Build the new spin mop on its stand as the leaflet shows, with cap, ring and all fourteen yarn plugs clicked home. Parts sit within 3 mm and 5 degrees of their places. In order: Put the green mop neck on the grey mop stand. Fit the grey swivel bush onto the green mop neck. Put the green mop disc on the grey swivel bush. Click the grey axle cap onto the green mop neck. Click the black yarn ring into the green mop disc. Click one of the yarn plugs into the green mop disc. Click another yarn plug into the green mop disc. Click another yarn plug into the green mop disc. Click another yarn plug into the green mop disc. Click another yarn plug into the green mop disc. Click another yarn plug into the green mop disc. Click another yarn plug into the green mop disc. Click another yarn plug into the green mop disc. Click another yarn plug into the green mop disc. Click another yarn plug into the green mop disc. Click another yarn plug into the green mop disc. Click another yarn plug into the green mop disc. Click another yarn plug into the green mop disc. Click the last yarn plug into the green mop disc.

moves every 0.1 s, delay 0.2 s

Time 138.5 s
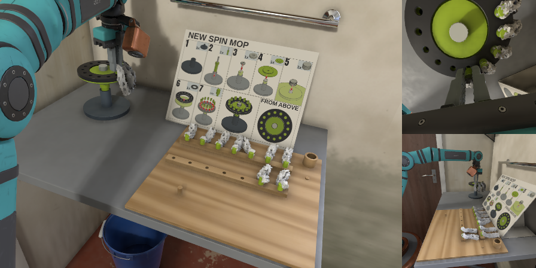C534 R439596473497600502558500582013

R503510497503500504500
R503510496503500504500
R503511497503500504500
R502511499
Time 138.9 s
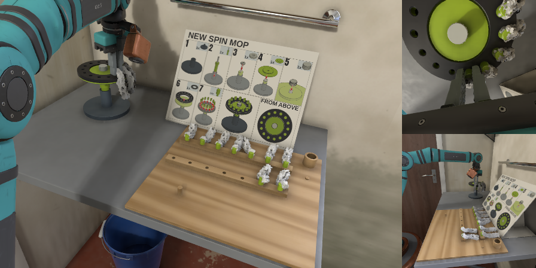C534 R439599473495600504558500582013

hold
hold
hold
hold
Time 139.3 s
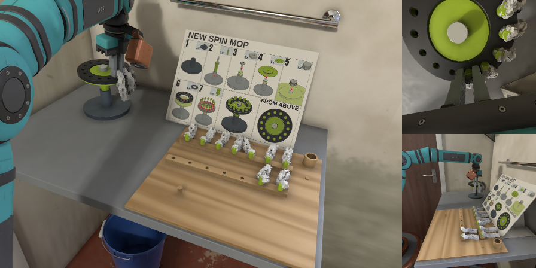C534 R440600472491599507558500582013

hold
hold
hold
R501503500498500498500
